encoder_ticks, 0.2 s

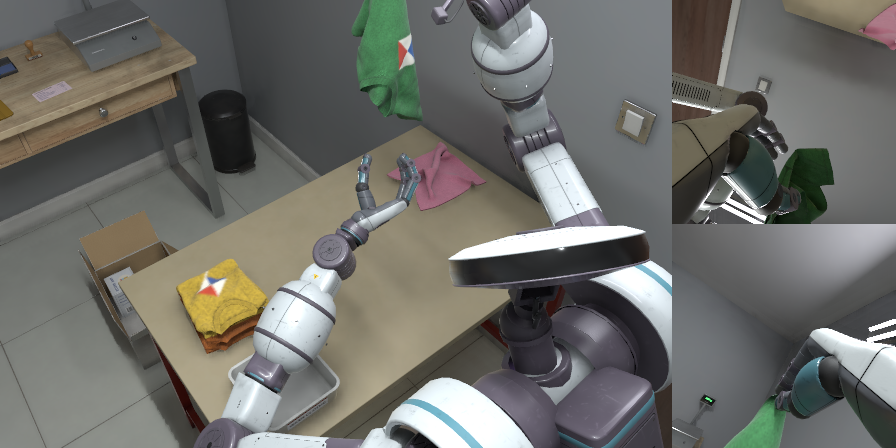R joints 112 35 -20 113 22 -87 28, 720 -284 844, 89 -8 -44, 44 -4 90, 0, tips 20 46 154, 27 63 155, 6 59 153. L joints 79 27 -61 113 -29 8 -28, 668 -212 408, 61 -55 57, 56 81 18, 58, tips 21 -19 153, 30 -97 155, 6 -97 155. Torso joints 439. Base. Camera -140 536 1307, 57 -42 -70, -63 -77 -5
3328,2450,1825,3336,2293,1056,2369,0,20,46,154,27,63,155,6,59,153,2945,2351,1359,3337,1720,2138,1727,58,21,-19,153,30,-97,155,6,-97,155,439,0,0,2048

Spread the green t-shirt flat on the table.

3328,2450,1825,3336,2293,1056,2369,0,25,77,142,29,43,147,7,52,150,2941,2342,1370,3315,1698,2170,1698,48,21,-24,153,30,-93,155,6,-92,155,439,0,0,2048
